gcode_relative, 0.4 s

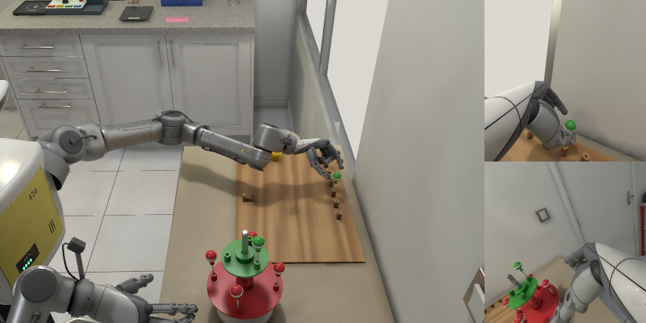R 509 -121 258, 43 73 -53, 85 -52 -2, 104, tips 9 -10 133, 25 112 135, 7 113 135, -11 113 131. L 816 502 110, 67 -37 -64, -63 -74 -23, 22, tips 14 -24 134, 17 -78 136, 7 -47 80, -11 -43 71. Base. Camera 752 -586 986, -16 76 -62, 98 20 0

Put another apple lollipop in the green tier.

T2 G91 G1 X8.6 Y-4.2 Z-11.8 A0.0 B0.0 C0.0 S21.4
